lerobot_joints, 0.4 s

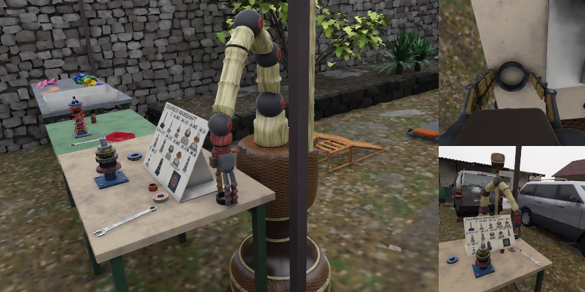R joints -33 5 38 102 0 36 37, 430 260 23, -1 -1 -100, -7 -100 1, 84. Torso joints 106. Base. Camera 985 1333 670, -42 -84 -35, -88 48 -7
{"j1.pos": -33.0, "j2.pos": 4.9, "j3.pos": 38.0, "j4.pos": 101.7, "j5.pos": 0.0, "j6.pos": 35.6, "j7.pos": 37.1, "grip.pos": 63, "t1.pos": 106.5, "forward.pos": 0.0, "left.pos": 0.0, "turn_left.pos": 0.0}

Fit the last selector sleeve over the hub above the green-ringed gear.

{"j1.pos": -32.9, "j2.pos": 5.0, "j3.pos": 38.0, "j4.pos": 101.6, "j5.pos": 0.0, "j6.pos": 35.7, "j7.pos": 37.1, "grip.pos": 30, "t1.pos": 106.4, "forward.pos": 0.1, "left.pos": 0.0, "turn_left.pos": 0.0}
